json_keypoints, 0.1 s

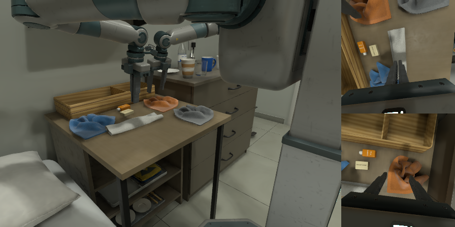R 663 -147 863, 24 0 -97, 0 -100 0, 81. L 544 78 882, 14 0 -99, -99 -1 -14, 5. Base. Camera -176 597 1160, 65 -67 -37, -72 -70 -1
{"right": {"points": [633.9, -147.3, 979.8, 662.6, -97.0, 863.3, 662.9, -197.6, 863.3]}, "left": {"points": [527.9, 78.2, 1000.7, 531.9, 77.8, 880.1, 556.8, 77.9, 883.6]}, "base": [0.0, 0.0, 0.000]}

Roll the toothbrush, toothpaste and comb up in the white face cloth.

{"right": {"points": [633.7, -147.4, 979.8, 662.5, -97.0, 863.3, 662.9, -197.7, 863.4]}, "left": {"points": [527.7, 78.0, 998.4, 532.7, 78.0, 878.0, 554.7, 78.2, 881.0]}, "base": [0.0, -0.2, 0.000]}
